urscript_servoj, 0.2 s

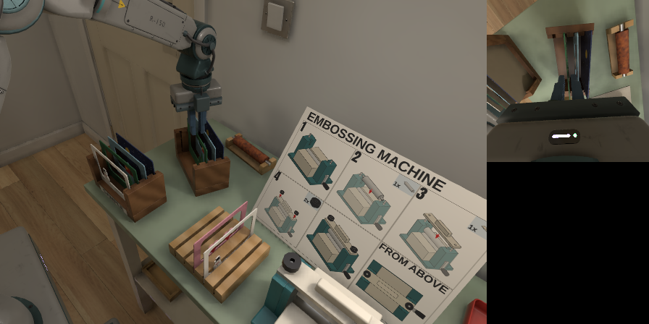R joints -28 31 -15 89 9 61 116, 583 163 158, 0 0 -100, 96 -27 0, 12. Torso joints 463. Camera 226 -351 608, 54 51 -66, 74 -67 8
servoj([-0.4849, 0.5412, -0.2642, 1.5597, 0.1604, 1.0588, 2.0211])
rq_move(227)
set_torso([0.463])

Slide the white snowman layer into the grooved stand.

servoj([-0.4255, 0.4655, -0.2418, 1.6216, 0.1288, 1.0679, 1.8235])
rq_move(209)
